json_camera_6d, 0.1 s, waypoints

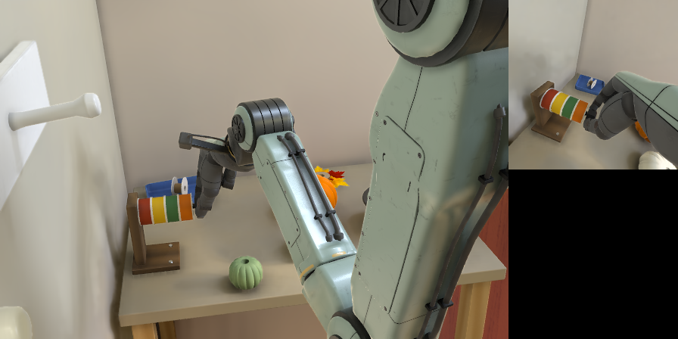R -93 58 1034, -31 83 47, -13 -53 84, 8, tips 20 37 148, 21 75 149, 8 53 76, -14 51 67. Camera 613, -5 -90 -44
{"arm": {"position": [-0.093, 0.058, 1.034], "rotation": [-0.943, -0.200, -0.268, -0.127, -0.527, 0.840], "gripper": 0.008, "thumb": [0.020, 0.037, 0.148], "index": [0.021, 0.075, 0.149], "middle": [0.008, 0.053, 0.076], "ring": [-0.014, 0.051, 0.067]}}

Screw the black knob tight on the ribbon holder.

{"arm": {"position": [-0.093, 0.058, 1.035], "rotation": [-0.951, -0.214, -0.223, -0.127, -0.390, 0.912], "gripper": 0.000, "thumb": [0.023, 0.069, 0.134], "index": [0.028, 0.041, 0.134], "middle": [0.008, 0.055, 0.076], "ring": [-0.014, 0.051, 0.067]}}
